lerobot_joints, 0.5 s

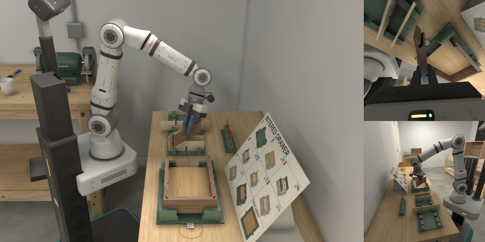R joints 49 7 112 -20 74 132, 258 -336 1006, -38 -6 -92, 13 -99 2, 15. Torso joints 400. Camera -509 -1266 1717, 55 68 -48, 78 -62 1
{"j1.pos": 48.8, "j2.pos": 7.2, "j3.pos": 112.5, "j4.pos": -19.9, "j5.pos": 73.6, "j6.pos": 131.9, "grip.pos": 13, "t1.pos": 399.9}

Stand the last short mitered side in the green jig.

{"j1.pos": 54.7, "j2.pos": 11.4, "j3.pos": 107.1, "j4.pos": -15.4, "j5.pos": 78.8, "j6.pos": 144.6, "grip.pos": 0, "t1.pos": 399.9}
